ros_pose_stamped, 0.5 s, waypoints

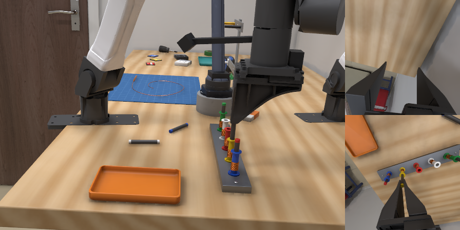R 308 -57 93, 0 1 -100, -96 29 1, 7. L 400 296 125, 1 -3 -100, 8 100 -2, 75. Camera 842 -249 281, -93 15 -32, 15 99 4
right_pose: {position: {x: 0.3080, y: -0.0573, z: 0.0935}, orientation: {x: -0.596, y: 0.803, z: 0.007, w: 0.003}}
right_gripper: {position: 0.0069}
left_pose: {position: {x: 0.3998, y: 0.2961, z: 0.1246}, orientation: {x: 0.041, y: 0.999, z: -0.013, w: 0.004}}
left_gripper: {position: 0.0750}

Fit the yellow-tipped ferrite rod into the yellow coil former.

right_pose: {position: {x: 0.3078, y: -0.0573, z: 0.0706}, orientation: {x: -0.596, y: 0.803, z: 0.008, w: 0.007}}
right_gripper: {position: 0.0000}
left_pose: {position: {x: 0.3999, y: 0.2960, z: 0.1246}, orientation: {x: 0.042, y: 0.999, z: -0.013, w: 0.004}}
